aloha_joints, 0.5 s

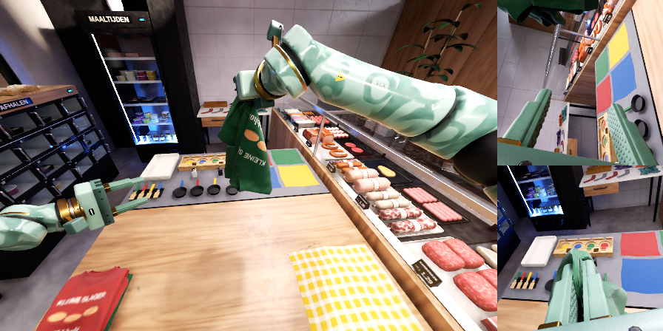R joints 103 12 -76 91 -153 75 37, 564 86 1515, 81 46 -37, 50 -87 0, 7. L joints 24 106 -59 122 48 34 -75, 402 368 1284, 79 -58 -18, -16 9 -98, 59. Torso joints 552. Base. Head 9 34. Camera 105 14 1609, 82 12 -57, 15 -99 0
[0.416, 1.855, -1.023, 2.128, 0.836, 0.592, -1.306, 0.53, 1.800, 0.211, -1.328, 1.582, -2.674, 1.301, 0.645, 0.06, 0.552, 0.000, 0.000, 0.000, 0.150, 0.600]

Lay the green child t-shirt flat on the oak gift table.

[0.417, 1.856, -1.024, 2.130, 0.838, 0.591, -1.308, 0.53, 1.765, 0.251, -1.285, 1.610, -2.574, 1.214, 0.554, 0.07, 0.553, 0.000, 0.000, 0.000, 0.149, 0.600]
